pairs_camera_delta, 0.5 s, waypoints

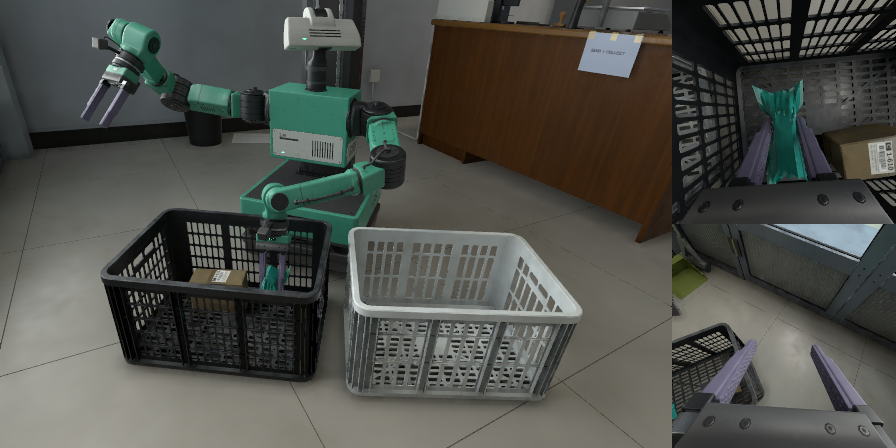R -580 -255 968, -43 89 -14, -81 -31 50, 80. L -164 158 1019, -7 98 17, -100 -8 5, 34. Camera 790, 5 -88 -47

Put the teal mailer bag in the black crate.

R: position x=+0 y=+0 z=+0 | L: position x=-5 y=+86 z=+46 rotation rx=+0.1 ry=-2.2 rz=-1.1 grip=-3
